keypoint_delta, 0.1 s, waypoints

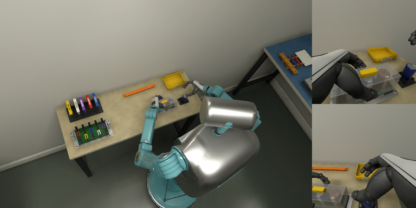R 361 1374 821, -66 74 -11, -17 0 98, 51, tips 15 14 124, 24 80 126, 6 80 125. L 215 1457 760, 65 71 28, 40 0 -92, 63, tips 15 -7 125, 21 -86 126, 4 -85 125. Base. Camera 1536, 10 88 46, 99 -11 0

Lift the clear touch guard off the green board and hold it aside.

R500500500501501496499501504t500500500i500500500m500501500 L501506500497501509504501493t500496500i500505500m500507500 B501500500
